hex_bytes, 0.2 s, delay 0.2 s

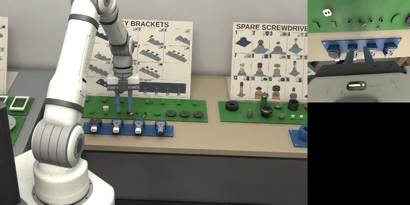R -83 959 1523, 3 98 -21, 100 -3 3, 29. Base. Camera 1024, 1 52 85, 100 -2 0

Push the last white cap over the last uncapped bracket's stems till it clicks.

8B17A07C47EB7757F4BC8800800800
